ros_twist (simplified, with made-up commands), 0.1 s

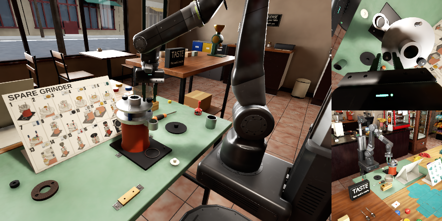R 443 99 231, 0 0 -100, 69 72 1, 32. Base. Camera -53 606 515, 56 -71 -43, -77 -64 5

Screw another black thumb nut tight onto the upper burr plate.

twist: {linear: {x: -0.001, y: 0.002, z: -0.005}, angular: {x: 0.00, y: 0.00, z: 0.00}}
gripper: {position: 0.000}
cmd_vel: {linear: {x: 0.000, y: 0.000}, angular: {z: 0.00}}
